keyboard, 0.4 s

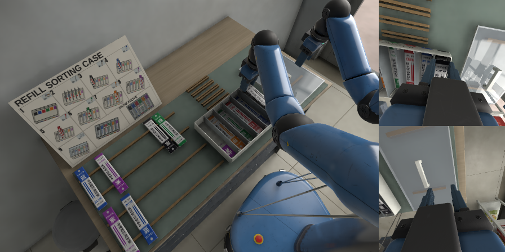R 419 722 690, -7 99 8, 76 0 65, 44. L 192 751 595, -7 100 7, 76 0 65, 33. Base. Camera 830, -4 87 48, 100 5 0

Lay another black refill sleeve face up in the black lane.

L> d6 f4 s8 i7 j6 x10
